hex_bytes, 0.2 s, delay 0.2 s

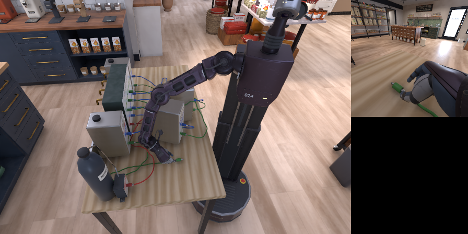R -17 929 590, 57 79 23, 41 -3 -91, 15, tips 13 20 104, 13 59 105, 5 37 62, -8 34 55, -18 33 50. Base. Camera 1830, 0 71 70, 100 0 0

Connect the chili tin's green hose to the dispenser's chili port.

7FE8128BA8147EB7FFCE9800800800800800800800800800800800800800800800800800800
